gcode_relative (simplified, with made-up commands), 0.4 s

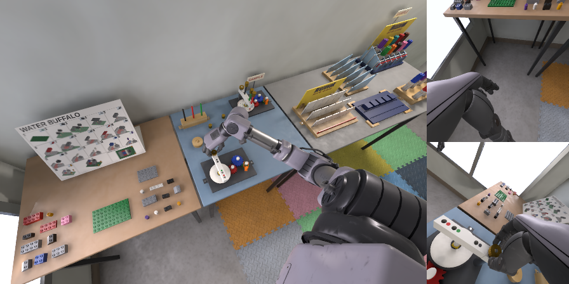R 421 -350 119, 1 -1 -100, 52 86 -1, 24, tips 15 27 125, 22 66 125, 5 65 125, -11 40 66, -27 38 60. L 77 287 52, -41 -34 -84, -86 -17 49, 96, tips 15 12 123, 26 -105 124, 5 -106 125, -16 -106 122, -40 -102 103. Base. Head -53 60. Camera 200 -53 856, 30 -40 -87, -80 -60 0

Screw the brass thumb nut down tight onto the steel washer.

T1 G91 G1 X0.4 Y0.1 Z-0.8 A0.3 B-0.1 C-32.9 S5.9
T1 M100 (thumb) 1.2 12.6 -3.3
T1 M100 (index) -1.2 -5.9 -1.3
T1 M100 (middle) 0.0 -5.5 -2.2
T1 M100 (ring) 0.0 -0.1 -5.1
T1 M100 (little) 0.0 0.0 -3.6
